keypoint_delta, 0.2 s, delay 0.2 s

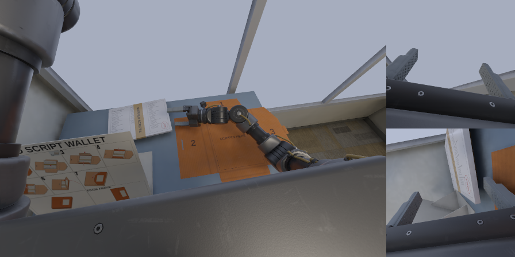R -89 548 383, -98 18 8, 19 98 5, 110. L -472 -98 418, 22 -46 86, -83 37 41, 110. Base. Camera 625, 0 86 51, 100 0 0

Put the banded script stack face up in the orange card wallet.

R463506505 L500500500501499499501499499
